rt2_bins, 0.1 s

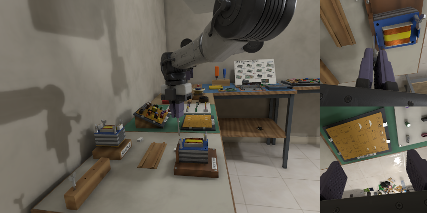R 143 -260 253, 0 0 -100, 1 -100 0, 94. L 98 221 182, -2 2 -100, -96 28 3, 7. Base. Camera -59 857 379, 32 -92 -25, -95 -31 -7

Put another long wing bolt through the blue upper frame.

0 128 128 128 128 128 128 0 125 125 123 128 127 136 254 128 128 128
